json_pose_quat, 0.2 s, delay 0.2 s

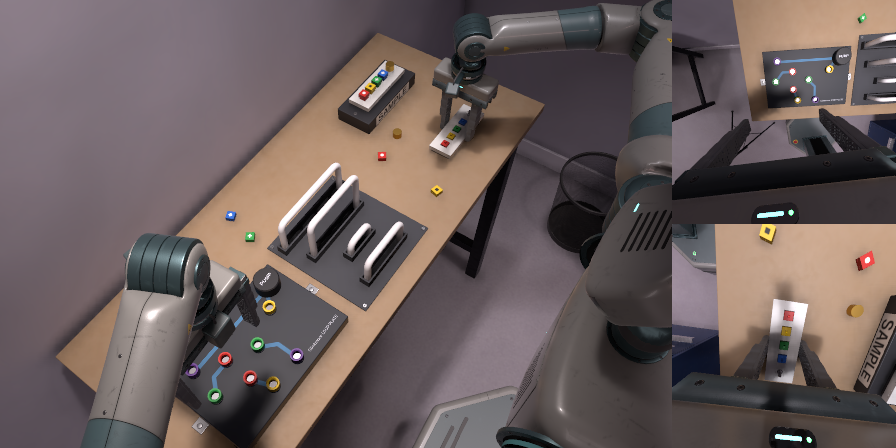R 473 -518 23, 0 0 -100, 100 -9 0, 54. L 511 237 265, 0 0 -100, 0 -100 0, 128. Base. Camera 179 386 1065, 32 -44 -84, -85 -52 -6
{"right": {"position": [0.473, -0.518, 0.023], "rotation": [0.000, 0.739, 0.674, 0.000], "gripper": 0.054}, "left": {"position": [0.511, 0.237, 0.265], "rotation": [0.000, -1.000, 0.000, 0.001], "gripper": 0.128}, "base": [0.000, 0.000, 0.000]}

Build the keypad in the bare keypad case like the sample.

{"right": {"position": [0.473, -0.517, 0.022], "gripper": 0.072}}
